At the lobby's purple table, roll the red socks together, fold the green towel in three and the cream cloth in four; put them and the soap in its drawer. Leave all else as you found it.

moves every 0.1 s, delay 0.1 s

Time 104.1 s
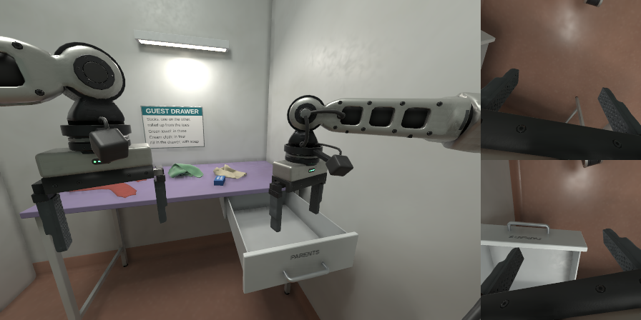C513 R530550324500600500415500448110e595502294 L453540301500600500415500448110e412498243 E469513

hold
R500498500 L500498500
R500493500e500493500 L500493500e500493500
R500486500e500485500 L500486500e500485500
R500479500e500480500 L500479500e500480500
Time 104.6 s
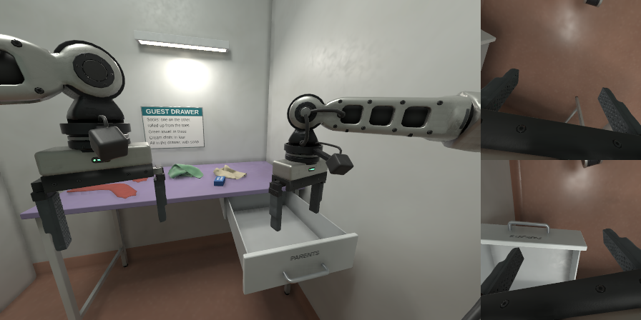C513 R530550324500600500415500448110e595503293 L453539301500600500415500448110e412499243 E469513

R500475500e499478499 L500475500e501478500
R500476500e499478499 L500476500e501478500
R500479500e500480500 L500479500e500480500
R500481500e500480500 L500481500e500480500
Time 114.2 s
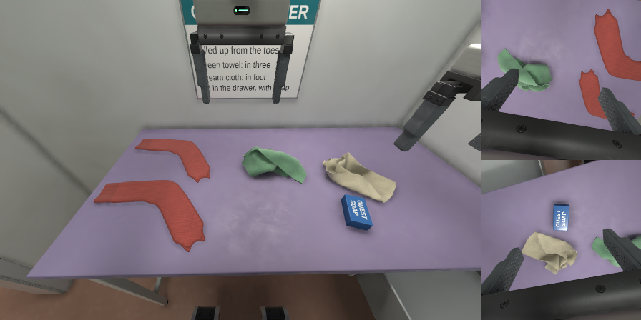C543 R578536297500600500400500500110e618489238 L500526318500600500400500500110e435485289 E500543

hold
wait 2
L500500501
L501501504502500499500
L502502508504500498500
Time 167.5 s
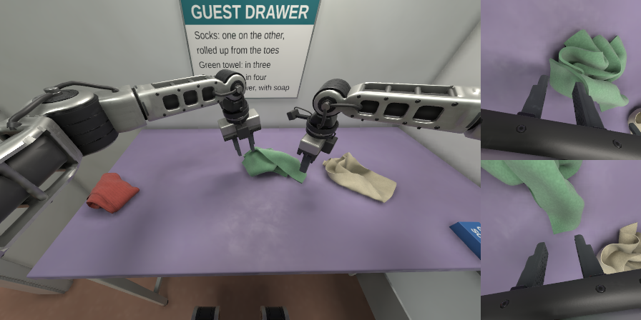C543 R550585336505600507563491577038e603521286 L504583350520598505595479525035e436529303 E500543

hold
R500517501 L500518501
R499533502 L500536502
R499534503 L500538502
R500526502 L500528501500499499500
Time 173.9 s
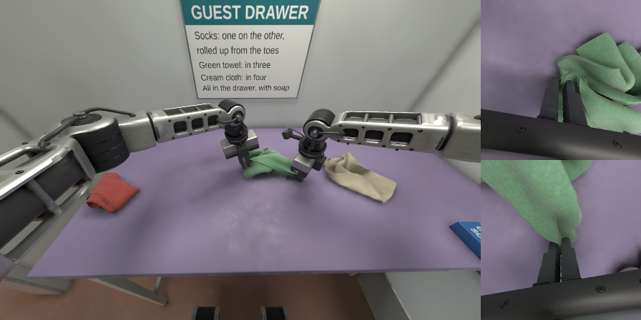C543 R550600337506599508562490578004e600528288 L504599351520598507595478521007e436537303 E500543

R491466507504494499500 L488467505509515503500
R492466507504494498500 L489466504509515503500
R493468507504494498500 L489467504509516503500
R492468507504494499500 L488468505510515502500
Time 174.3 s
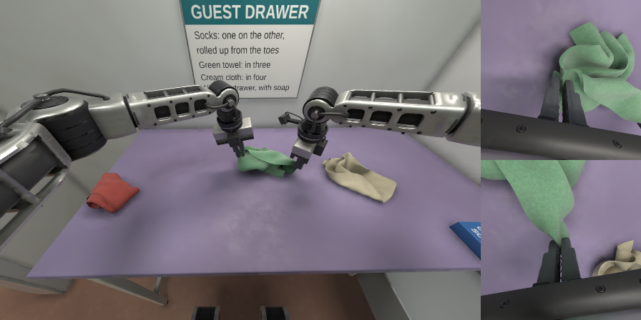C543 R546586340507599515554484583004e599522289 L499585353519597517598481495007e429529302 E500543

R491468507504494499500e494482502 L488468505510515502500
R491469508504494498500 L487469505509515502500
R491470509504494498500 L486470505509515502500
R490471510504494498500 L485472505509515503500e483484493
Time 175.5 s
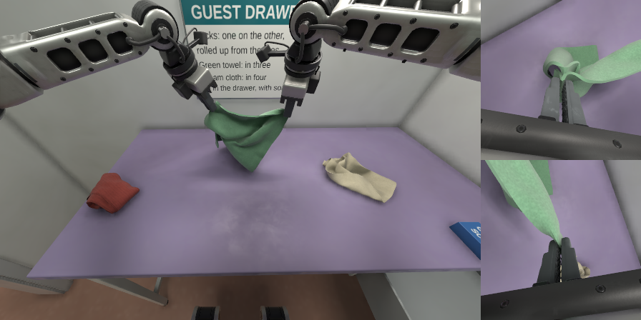C543 R531547354506594534529465589004e586505293 L477547361531586541570509429006e407515293 E500543

R487474512505494498500 L481474507509515502500
R487474512505494498500 L481475507509515502500
R487474512505494499500 L481475508510515503500
R487474512504494499500 L481474508510515502500
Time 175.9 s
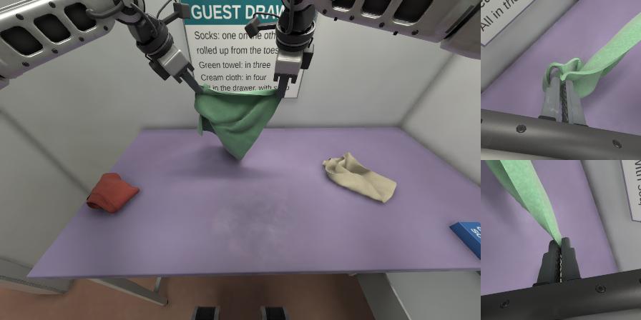C543 R525536359505591541520459589004e579500294 L468535365538581545551522417006e402514289 E500543

R487474513504494498500 L482474507509516502500
R487474513505495498500 L480474507510516503500
R488474512505495498500 L480474508510515503500
R488474512505494498500 L481475507510515503500
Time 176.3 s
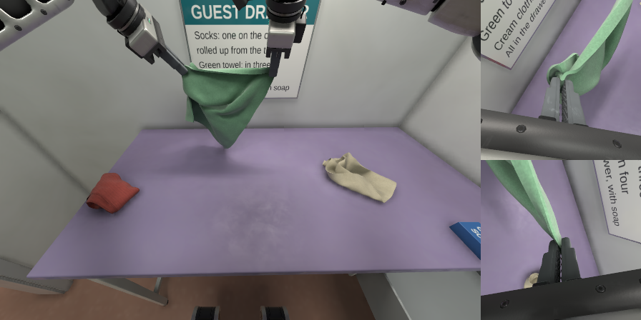C543 R519524365504588547512453588004e571496295 L460524368546575546529536412005e400513287 E500543

R488474512505494499500 L481475507510515502500
R488474512505494499500 L480475508509515502495
R488474513504494498500 L480474508509515503500
R489475512504495498500 L482476507509514503500
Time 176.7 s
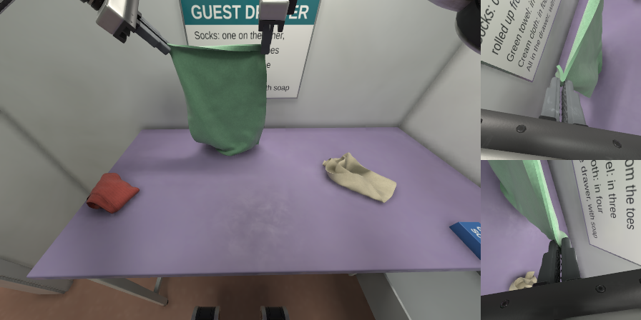C543 R513513370500585552502448585004e561492294 L452512371555570545507550413004e401511288 E500543

R495484507 L487486504506508502500
R501495503502500499500
R504500502
hold
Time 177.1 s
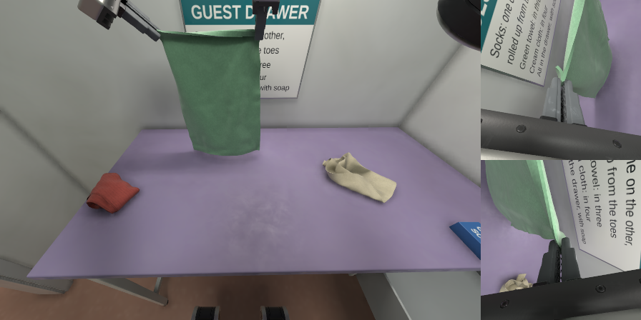C543 R511509372500584554500446584004e557491294 L450509372558569544500554416004e403509289 E500543

hold
hold
hold
hold
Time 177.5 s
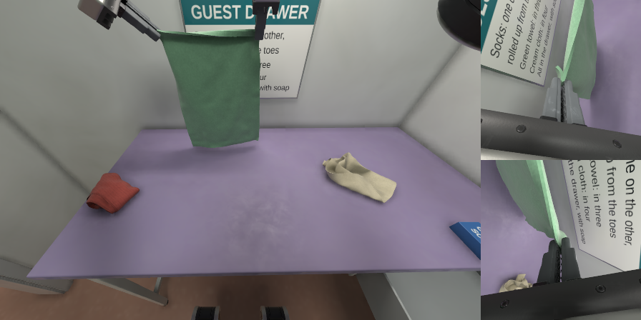C543 R511509372500584554500446584004e557491294 L450509372558569544500554416004e403509289 E500543

hold
hold
hold
hold
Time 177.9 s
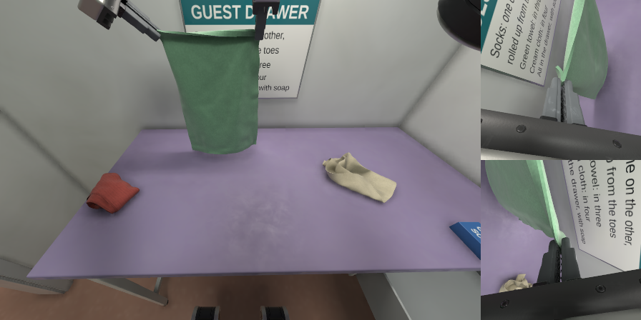C543 R511509372500584554500446584004e557491294 L450509372558569544500554416004e403509289 E500543

hold
hold
hold
hold
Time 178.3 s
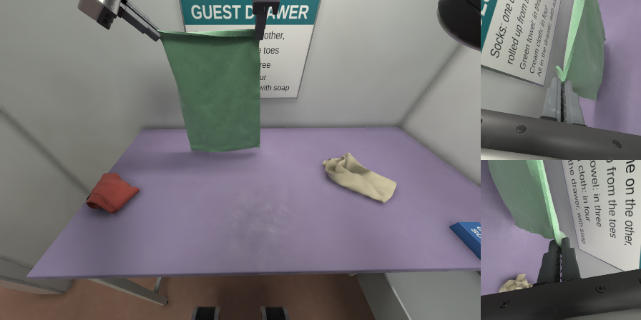C543 R511509372500584554500446584004e557491294 L450509372558569544500554416004e403509288 E500543

hold
hold
hold
hold
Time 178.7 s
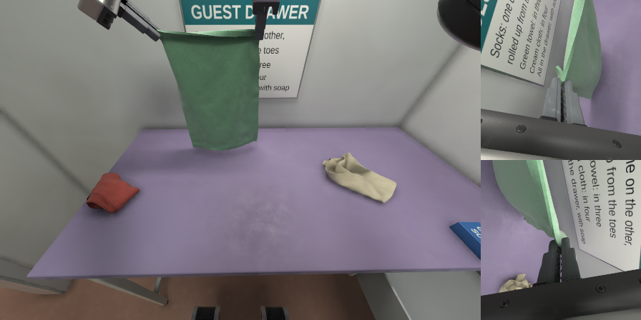C543 R511509372500584554500446584004e557491294 L450509372558569544500554416004e403509289 E500543

hold
hold
hold
hold
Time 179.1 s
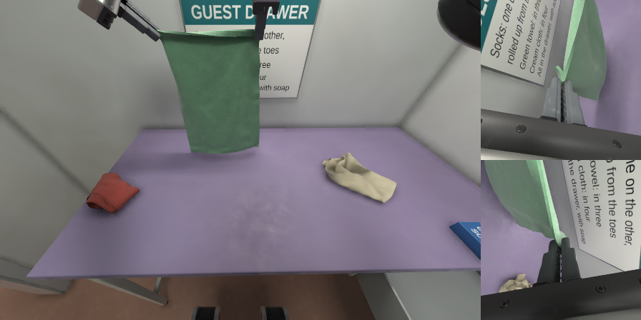C543 R511509372500584554500446584004e557491294 L450509372558569544500554416004e403509289 E500543

hold
hold
hold
hold
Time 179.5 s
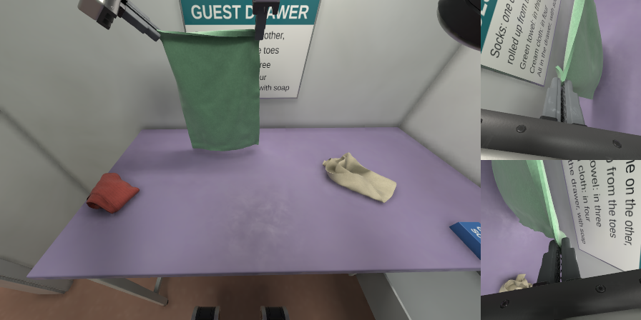C543 R511509372500584554500446584004e557491294 L450509372558569544500554416004e403509289 E500543

hold
R504502498 L498502498
R503510485497501499500 L498510485497499501500
R503518471493501500500 L499518470494499501500
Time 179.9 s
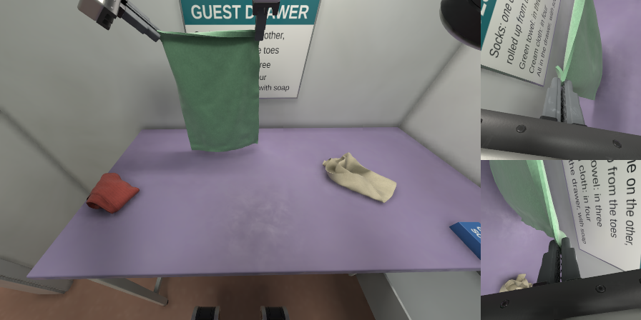C543 R511510369500585553500447585004e559491294 L450510369558570543500553415004e400511287 E500543

R503523463491501500500 L499524461492499501500
R503527460490501499500 L499527459490499501500
R503530460490501499500 L499529460489500501500e478510480
R503531461489501500500 L499530461489500500500e478510477
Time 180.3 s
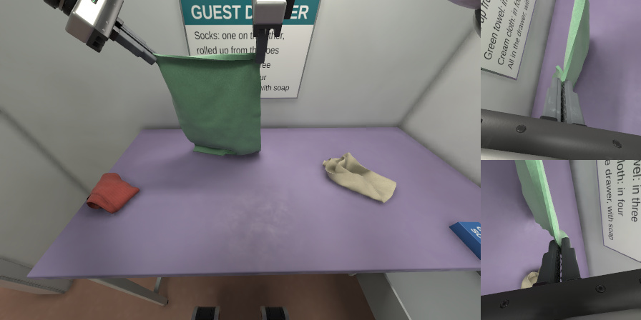C543 R511521352500591542500458591004e570493294 L450521352557575534500542409004e389516278 E500543

R503531461489500500500 L499532461489500500500
R503532461489500500500e516508499 L498533461489500501500
R503532462489501499500 L499533462489500501500
R503532462489501499500 L499532462489500501500
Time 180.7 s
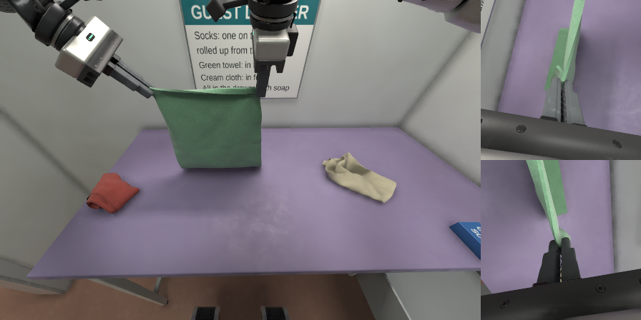C543 R511534336500596528500472596004e576497294 L450534336557579523500528404004e381522269 E500543

R503533462489501499500 L498533462489500501500
R503533461490501500500 L499533461489500500500
R503533461490501500500 L499532461489500500500
R503532462489500499500 L499532461489500501500
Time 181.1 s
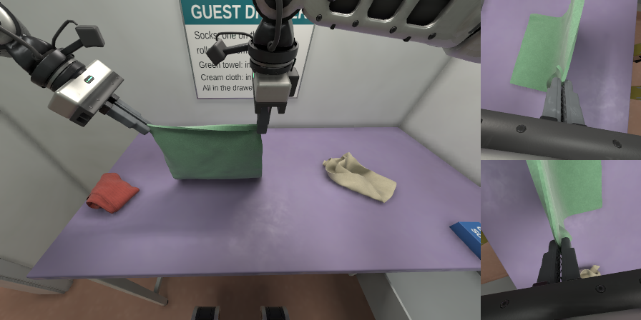C543 R511548319500599515500485599004e581503294 L450548319557581511500514401004e376526259 E500543

R503532461489500499500 L499533461490499501500
R503532461489501499500 L499533461490500501500
R502532461489501499500 L499532461489500501500
R502533461489500499500e504514503 L499532461489500501500
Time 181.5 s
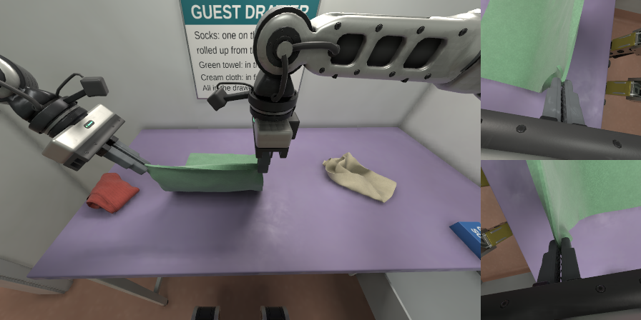C543 R511562303500600500500500600004e583509296 L450562303557582500500500400004e372529249 E500543

R503532461489500500500 L499532461489500500500
R503532461490501500500 L499532461489500500500
R503532461490501499500 L499532461489500501500
R502530463490500499500 L499529464490500501500
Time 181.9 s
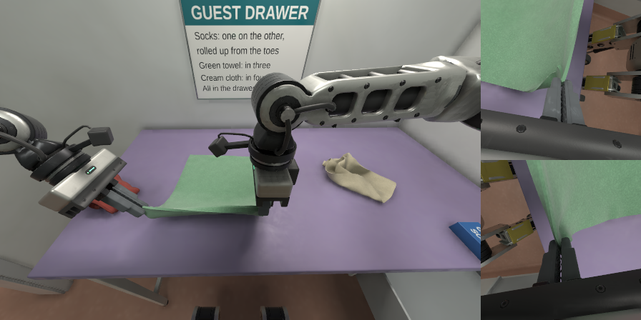C543 R511576286500599485500515599004e583517297 L450576286557581487500485401004e370529239 E500543

R502519476493500499500 L499518477
L499507491
L499501497
hold
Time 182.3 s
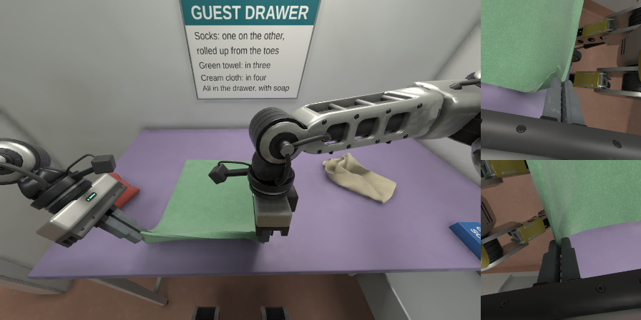C543 R511581281500598480500520598004e582520298 L450581281557581484500481402004e370529237 E500543

hold
hold
R503497516500501499500 L500497517
R504494533502501500500 L501494536501500500500
R505497539502501500500 L502497542501501500500
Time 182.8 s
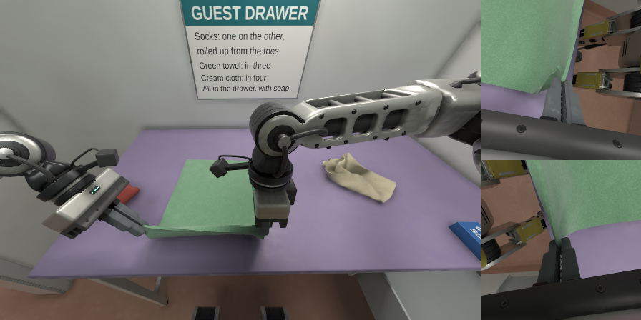C543 R511579288500598482501518598004e583520297 L450579288557580484500481402004e371531243 E500543

R505503537 L502502540501501501500e509503536
R504511535498501499500 L502511538498501501500e512505537
R504519534495501499500 L502519536496500501500
R504524531494501499500e492512504 L501524533494500501500
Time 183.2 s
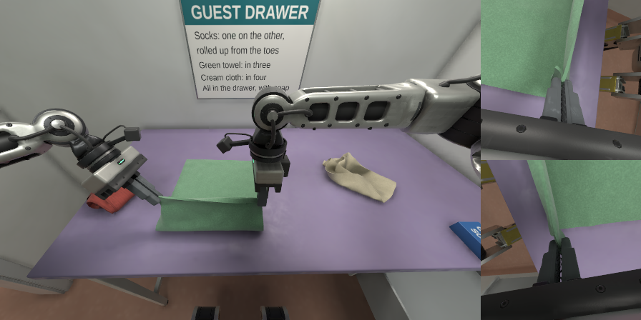C543 R512583304500598479502521598004e582523298 L451583305557580482498479402004e376534259 E500543

R504526528495501500500 L501525530494501501500
R504525525495501500500 L501525526495501501500
R504524521495501499500 L501524522495500501500
R503522517496501499500 L500523519495500501500
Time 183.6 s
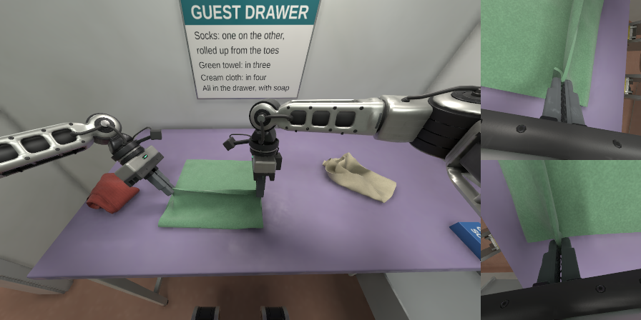C543 R513593316499596472503528596004e578529300 L452593317557578475497471404004e383539271 E500543

R503520514496501500518 L500520516496500501519
R503513509497501500500 L500513509
L500505502499500501500
R500501499
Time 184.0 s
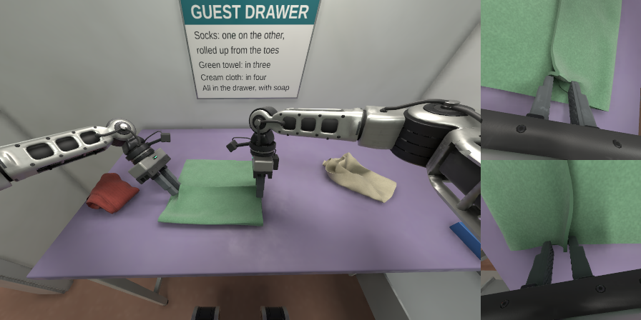C543 R514599320499595468504532595022e575533301 L452599322556578472497468405023e387542275 E500543

hold
hold
hold
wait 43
R500498502501500500500 L500498502501500500500
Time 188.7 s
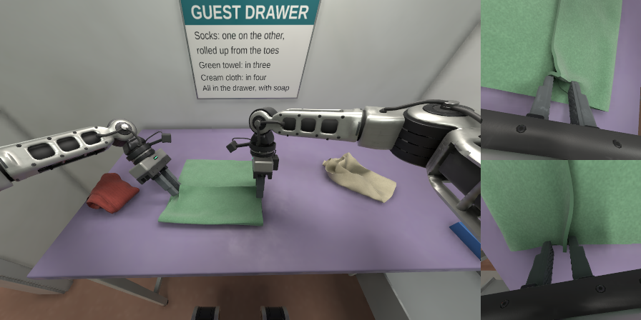C543 R514599320499595468504532595022e575533301 L452599322556578472497468405023e387542275 E500543

R501487510507500500500 L500487510507500500500
R501477519512500499516 L501477519512500501516
R501479524510500499500 L501479524510501506500
R502487526505500500500 L500487527506502512500
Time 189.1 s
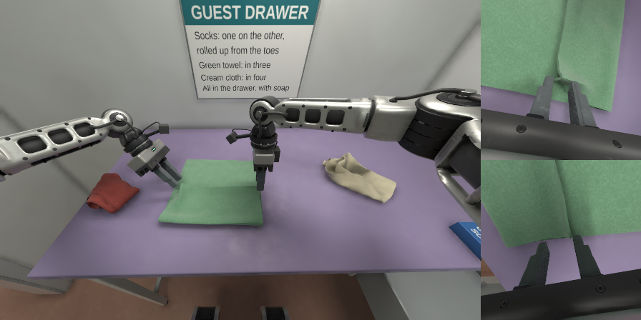C542 R514592327500598481504519598038e575528301 L452591329553583482497480402023e388538277 E500543

R502493528503500500500 L500493528504502515500
R502494528503500500500 L500494527503502516500
R502494528503500500500 L500494527503502516500
R502495528503500500500 L500495528503503516500
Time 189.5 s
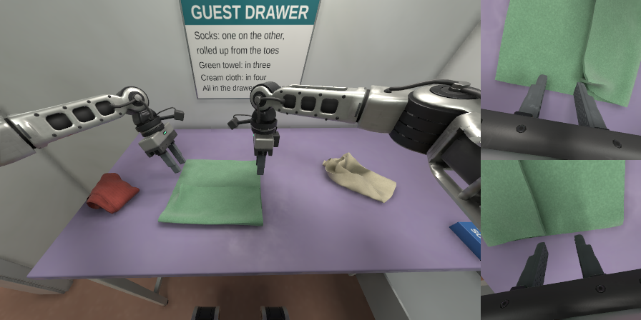C543 R515589338500599484504516599038e572527302 L452589340534593484498484401039e395535285 E500543

R502495527503500500500 L500495528503502516500
R502495527503500500500 L499495528503502516500
R502495528503500500500 L499495528504502515500
R502495526 L500495526504502514500
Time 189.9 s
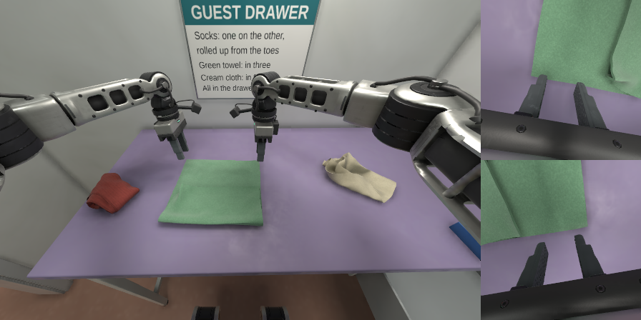C543 R516586350500599488504512599038e565526303 L452586352510599488498488401039e409530295 E500543

R501497516502500500500 L500497516502501509500
hold
hold
hold
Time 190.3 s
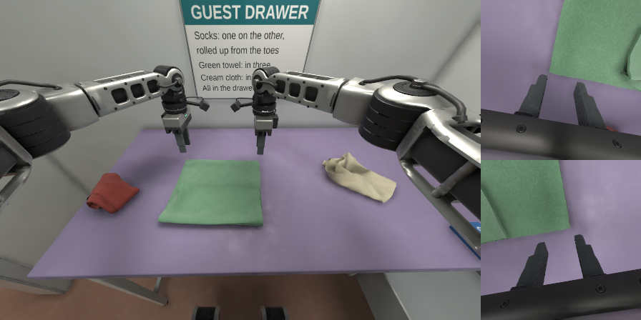C543 R516585356499600490504510599038e560526303 L452585358499600490498490401039e419527299 E500543

R498518499 L501518500501501500500
R495534499501499499500 L502534500
R494534499 L501535500500501500500
R496525499 L501526500
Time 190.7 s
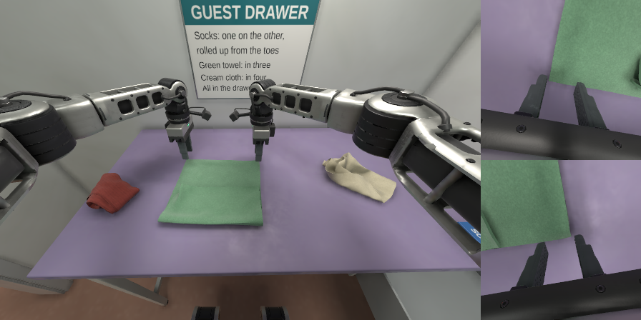C543 R515595355500600491503509600038e559530303 L452595358499600491497491400039e419531299 E500543

R499519500 L501519500
R499515500 L500514500
R500508500 L499508500
hold
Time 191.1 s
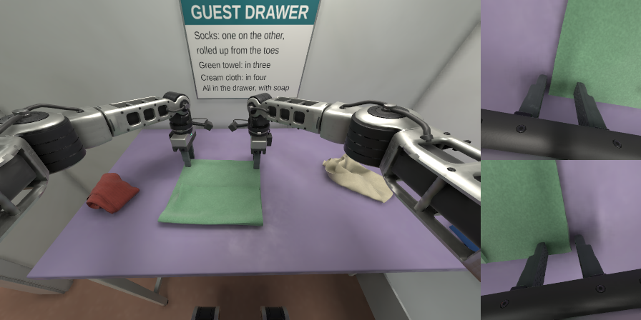C543 R514602355500600491503509600038e557535303 L452602358499600491496491400039e420536300 E500543

L500501500
R500501500500500500462 L500501500500500500462
hold
hold
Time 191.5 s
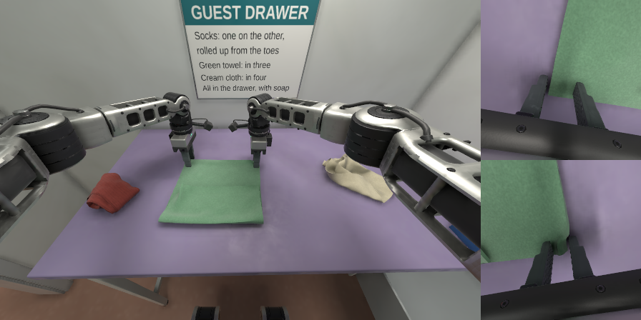C543 R514602355500600491503509600004e557535303 L452602358499600491496491400006e420536300 E500543

hold
hold
hold
R500489494 L499488494e490489497
R500475487 L499474487
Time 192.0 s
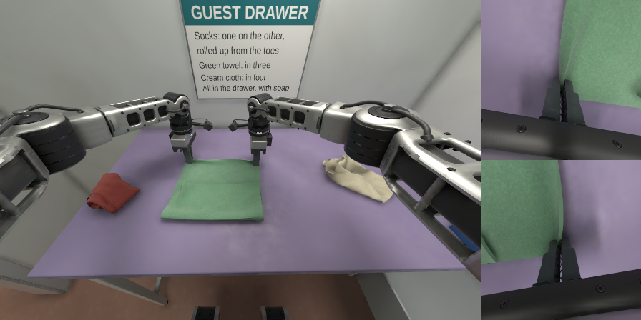C543 R514602355500600491503509600004e558534303 L452602357499600491496491400004e419534299 E500543

R500468482 L499467482
R499468480500500500500 L499469480500500500500
R498470477502500500500 L498471477502500500500
R498472473504500500500 L498472472505500499500
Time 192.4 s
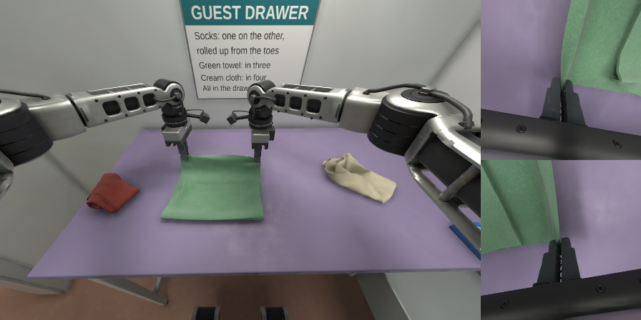C543 R514590348500600492503508600004e565527303 L452590351499600492496492400004e411528296 E500543

R498475468506500500500 L498475467506500499500
R498480465506500499500e522480492 L498479464506499500500
R498488464506500499500 L498488463506499500500
R498497463507500499500 L497497463506500499500
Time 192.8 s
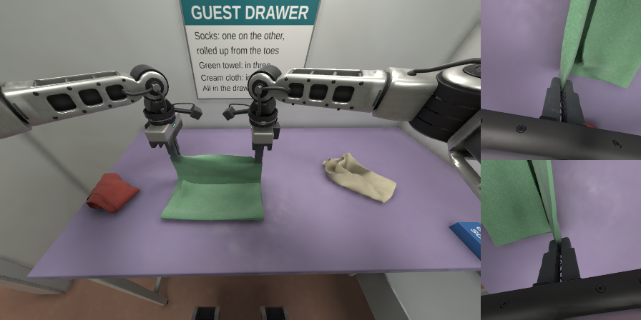C543 R513578332501600502503498600004e578517299 L451578335500600502497502400004e395522285 E500543

R497508464507500500500 L497508464507500499500
R497517465506499500500 L498516464507500499500
R498521467506499499500 L498521466506500500500
R498522470506500499500 L498523470506500500500
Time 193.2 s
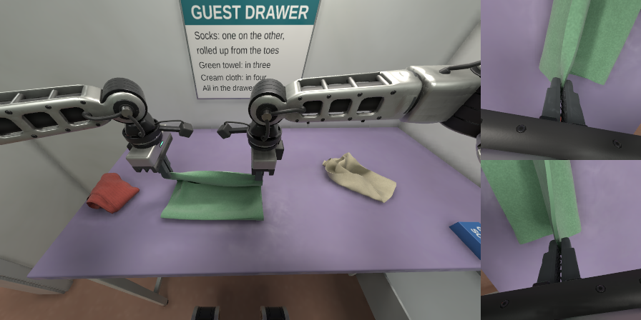C543 R512582318501599511502489599004e581517298 L450582320501599511497511401004e387524277 E500543

R499523475505500500500 L498523475505499499500e490507486
R499523479504500500500 L499522479504500499500
R499522482504500500500 L499522482504500500500
R499520485504500499518 L499521485504500500518
